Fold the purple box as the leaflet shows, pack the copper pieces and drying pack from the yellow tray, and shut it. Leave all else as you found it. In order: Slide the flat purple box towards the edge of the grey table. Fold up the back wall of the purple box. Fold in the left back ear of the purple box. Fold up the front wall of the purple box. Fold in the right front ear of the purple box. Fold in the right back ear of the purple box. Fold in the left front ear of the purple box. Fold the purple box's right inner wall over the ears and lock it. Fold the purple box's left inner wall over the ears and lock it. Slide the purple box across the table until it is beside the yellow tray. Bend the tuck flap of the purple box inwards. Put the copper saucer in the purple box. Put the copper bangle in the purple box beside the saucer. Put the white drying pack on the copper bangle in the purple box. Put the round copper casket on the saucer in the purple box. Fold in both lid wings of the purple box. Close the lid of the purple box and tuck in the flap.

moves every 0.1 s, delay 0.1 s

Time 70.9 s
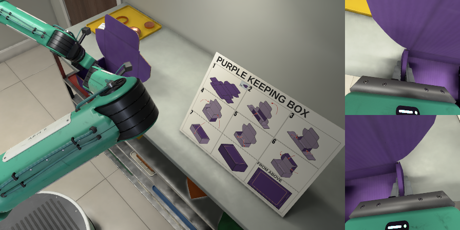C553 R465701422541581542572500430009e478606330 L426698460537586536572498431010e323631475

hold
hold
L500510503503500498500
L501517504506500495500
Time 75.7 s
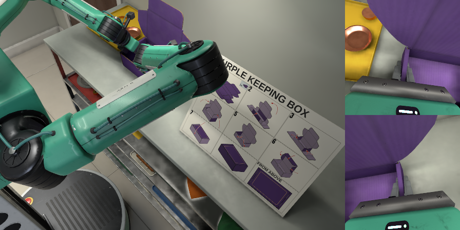C553 R505699451545578543569500427009e515605357 L468699490544579542569500428009e364633508

hold
hold
hold
hold
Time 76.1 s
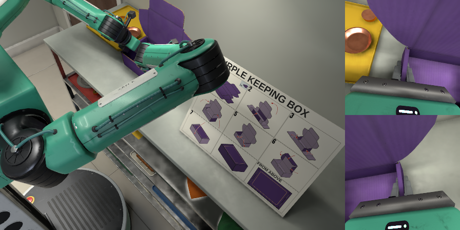C553 R505698451546578544569500427009e516605358 L468698490544579542569500428009e364633509

hold
hold
hold
R500503499500500500500 L500501499500500500500
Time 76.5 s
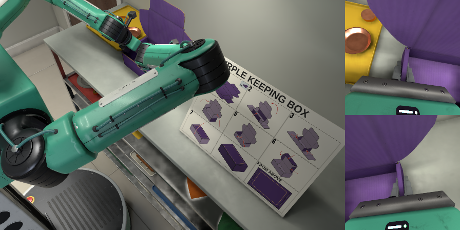C553 R505698452546578543569500427009e516605358 L469698491544579542569500428009e365633509

R500506499 L500504499
R500508499 L500506499
R500509499 L500504499
R500509499 L500504499
